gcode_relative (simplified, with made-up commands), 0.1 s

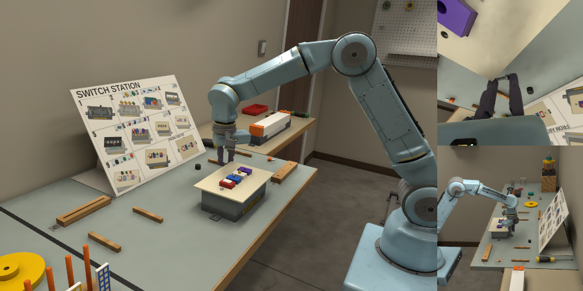R 573 148 68, 0 0 -100, 58 81 0, 21. Camera 125 903 437, 49 -80 -34, -84 -54 5

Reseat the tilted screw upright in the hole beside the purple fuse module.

G91 G1 X-1.0 Y-0.7 Z0.0 A0.0 B0.0 C0.0 S15.0
